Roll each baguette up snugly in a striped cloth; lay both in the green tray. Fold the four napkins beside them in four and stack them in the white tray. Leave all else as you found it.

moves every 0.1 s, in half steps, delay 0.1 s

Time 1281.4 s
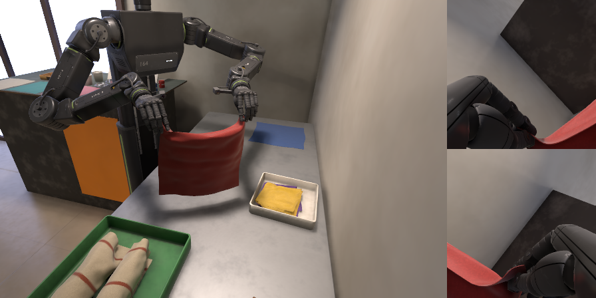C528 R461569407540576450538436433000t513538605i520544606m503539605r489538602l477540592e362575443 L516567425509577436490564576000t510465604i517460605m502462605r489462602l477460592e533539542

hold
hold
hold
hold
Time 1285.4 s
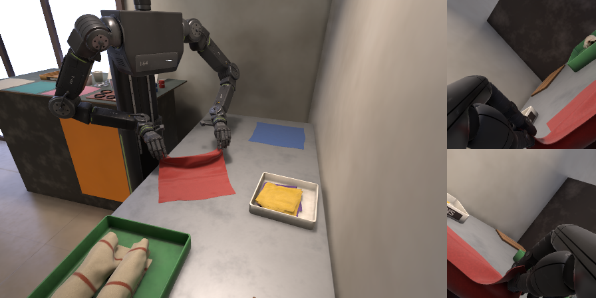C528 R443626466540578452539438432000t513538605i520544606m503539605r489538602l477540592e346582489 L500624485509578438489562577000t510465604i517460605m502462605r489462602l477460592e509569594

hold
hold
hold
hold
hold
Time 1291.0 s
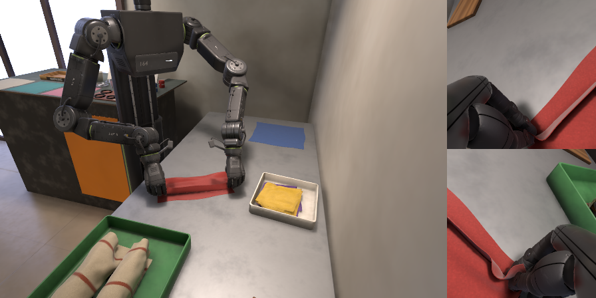C528 R450639426502598519535517408000t513539605i520545606m503539605r489538602l477540592e367586460 L510639437498598517486483598000t511464604i517460605m502461606r489462602l477460592e513553517

hold
hold
R499502502 L501500503
L501502503
R500504500 L499504502
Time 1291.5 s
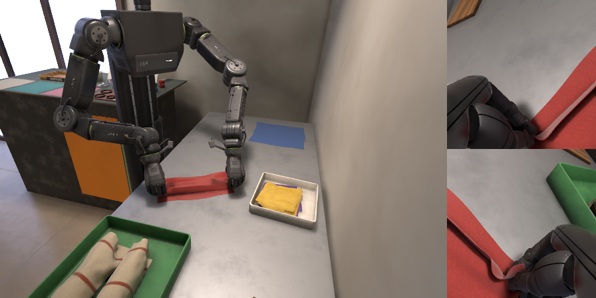C528 R450639426502598519535517408000t513539605i520545606m503539605r489538602l477540592e367586461 L510639437497598517486483598000t511464604i517460605m502461606r489462602l477460592e513553517

R500504500 L500504500
hold
hold
hold
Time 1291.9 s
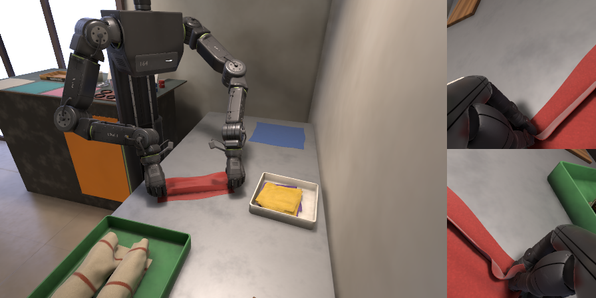C528 R450640426502598519535517408000t513539605i520545606m503539605r489538602l477540592e367586461 L510640437497598517486483598000t511464604i517460605m502461606r489462602l477460592e512554516

hold
Rt502521490i496484493m501494497r500501500l499501500 Lt504479490i499512494m502506496r500498500l500499500
Rt501507496i497495497m500504499r500508501l498507501 Lt503492496i500501499m501497498r500493500l499494501
Rt500489500i498507499m500514500r499516501l499515501 Lt502508500i501488501m501485501r500483501l498481501
Rt500480500i499512499m499518500r500517500l500516500 Lt502516501i500483501m500483500r500485500l500482500
Rt499478500i499512498m500516500r501512500 Lt501518501i500483499m501485499r501491499l501489499
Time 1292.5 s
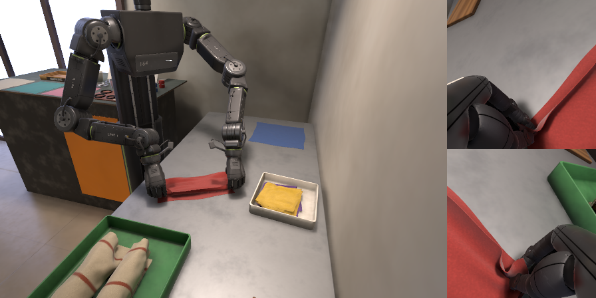C528 R450640426502598519535517408000t513539604i518548606m503543605r489546603l475547593e367586461 L510640437497598517486483598000t512465603i518456605m502455606r489455603l476453593e512554516

Rt499487500i500508500m501509500r501507499l501505499 L498498503t500511501i500491500m501492499r500493499l501495499
Rt500496500i500503500m501503500l501504499 Lt500503500i500497500m501497500r500495500l501497499
hold
Ri500499500 Li500501500l500499500
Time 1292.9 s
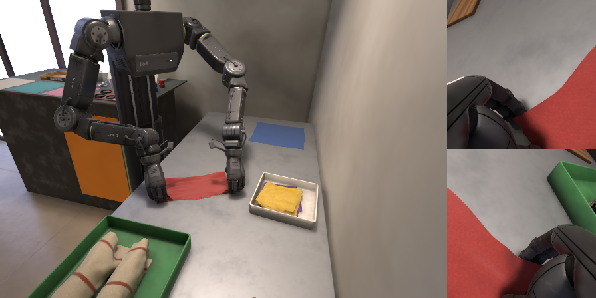C528 R450640426502598519535517408028t512519604i518559605m503559605r490559602l477559592e367586461 L510640437497598517486483598028t513481605i518441606m503441605r489442602l477440592e512554516

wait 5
R501498503 L500498504
hold
hold
L500498504
hold
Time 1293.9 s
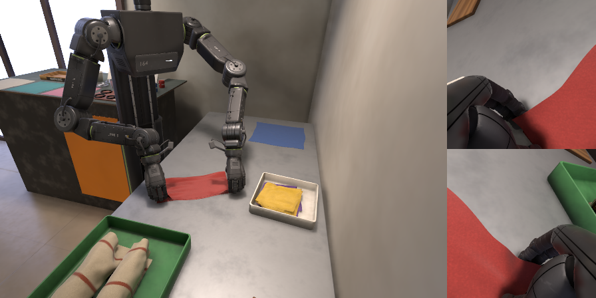C528 R450640426502598519535517408027t513520604i518558605m503559605r489559602l477561592e367586461 L510640437497598517486483598026t513480604i518441605m504441605r489441602l477439592e512554516

hold
R501498503496500500500 L499498502496500500500
R501498503490502497500 L499498502489500498500
R502496501481504493500 L499496502479500497500
R503496499474504489500 L498496499473500495500
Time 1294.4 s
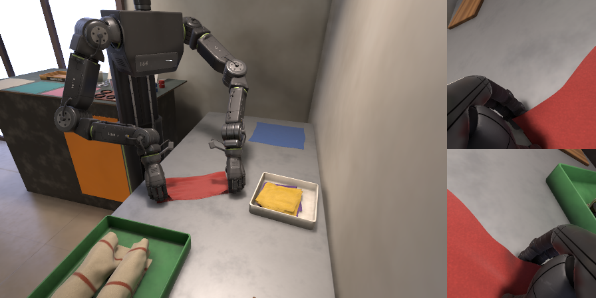C528 R450640426503599516535514407027t513520604i518558605m503559605r489559602l477561592e367587461 L510640437498599514486486598026t513480604i518441605m504441605r489441602l477439592e513554517

R505496496471504490500 L498496496470500496500e513514529
R506498494473504491500 L498498492470500496500
R507500488477502491500 L499500486474500496500
R507502483481502493500 L500502481480500498500
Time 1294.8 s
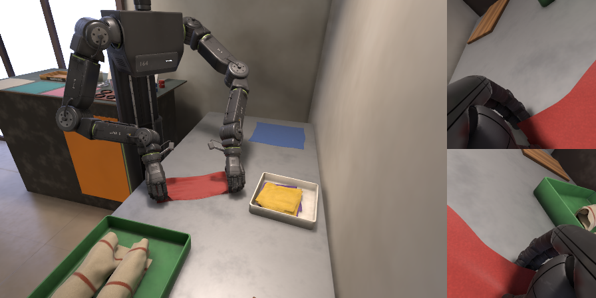C528 R451640424509600500533497406027t513520604i518558605m503559605r489559602l477561592e366588465 L510640435501600497486503599026t513480604i518441605m504441605r489441602l477439592e515556522

R506502478485500494500 L501502479485500498500
R507502476489500496500 L502500478489500498500
R505500475492500498500 L503500479491500499500
R505498475494500499500 L503498479494500499500
